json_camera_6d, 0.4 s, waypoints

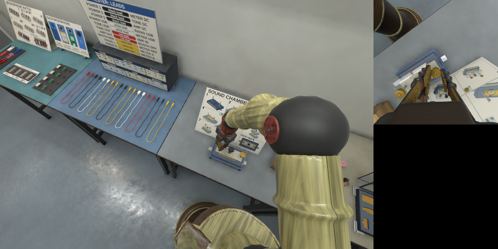R 187 113 928, 0 47 88, -59 -71 38, 27. Base. Camera 986, 0 -47 -88
{"arm": {"position": [0.187, 0.113, 0.928], "rotation": [-0.810, 0.514, -0.281, -0.586, -0.714, 0.383], "gripper": 0.027}, "base": [0.000, 0.000, 0.000]}

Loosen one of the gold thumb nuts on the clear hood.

{"arm": {"position": [0.187, 0.113, 0.927], "rotation": [-0.253, 0.851, -0.459, -0.968, -0.224, 0.118], "gripper": 0.022}, "base": [0.000, 0.000, 0.000]}
